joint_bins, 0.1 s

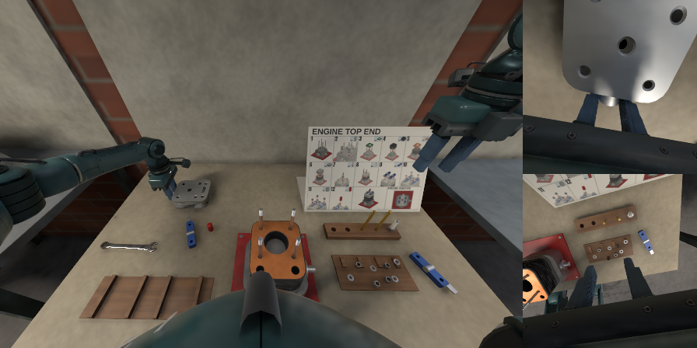R joints 125 70 -100 111 -70 107 -137, 377 -333 320, 0 0 -100, -1 -100 0, 41. L joints 80 40 -100 59 92 -73 110, 572 341 24, 0 0 -100, -100 -3 0, 28. Torso joints 351. Base. Head 0 41. Camera 114 0 527, 75 0 -66, 0 -100 0

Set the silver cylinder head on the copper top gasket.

128 128 128 128 128 128 128 95 127 123 129 122 128 127 111 1 128 128 128 128 128 128
